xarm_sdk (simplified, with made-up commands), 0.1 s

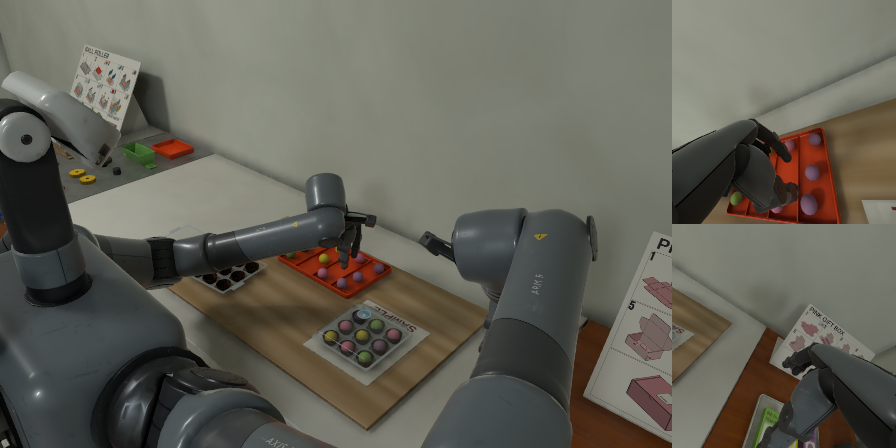R 481 -326 242, -1 0 -100, 99 -13 -1, 96, tips 17 -13 122, 29 106 123, 6 107 125, -18 107 121. L 656 163 74, -1 1 -100, -87 -50 1, 16, tips 17 -24 124, 26 -69 125, 6 -44 75, -13 -40 66. Camera -87 -590 750, 60 63 -49, 72 -69 -1
right.set_servo_cartesian([481.2, -325.7, 242.1, -179.3, -0.1, 82.5])
right.set_gripper_position(850)
right.move_thumb(16.9, -12.7, 121.9)
right.move_index(29.1, 106.0, 123.5)
right.move_middle(5.6, 107.0, 124.6)
right.move_ring(-18.0, 106.8, 121.1)
left.set_servo_cartesian([656.1, 163.4, 73.6, 179.6, 0.7, -60.2])
left.set_gripper_position(143)
left.move_thumb(16.6, -24.0, 123.7)
left.move_index(25.5, -69.2, 125.1)
left.move_middle(5.6, -44.0, 74.5)
left.move_ring(-13.1, -40.3, 66.5)

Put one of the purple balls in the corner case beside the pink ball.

right.set_servo_cartesian([481.3, -325.5, 242.1, -179.2, -0.2, 82.5])
left.set_servo_cartesian([665.7, 148.3, 64.4, 180.0, 0.5, -53.2])
left.move_thumb(16.7, -23.9, 123.7)
left.move_index(25.1, -69.3, 125.0)
left.move_middle(5.6, -44.0, 74.7)
left.move_ring(-13.2, -40.3, 66.6)
